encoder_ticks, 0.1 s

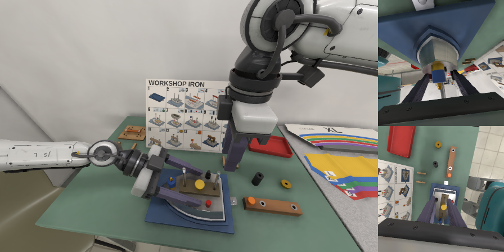R joints 113 25 -85 108 -66 98 -5, 357 -63 188, 0 -1 -100, -100 -1 0, 39. L joints 84 62 -104 130 -58 24 -54, 333 9 74, 1 -88 -47, 100 1 0, 78. Torso joints 264. Base. Camera 155 10 444, 77 9 -63, 12 -99 0
3332,2335,1082,3282,1300,3158,1993,39,3005,2748,866,3525,1387,2316,1439,78,264,0,0,2048

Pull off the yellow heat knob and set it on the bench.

3334,2246,1070,3264,1299,3115,2055,39,3001,2749,866,3522,1386,2318,1434,78,263,0,0,2048
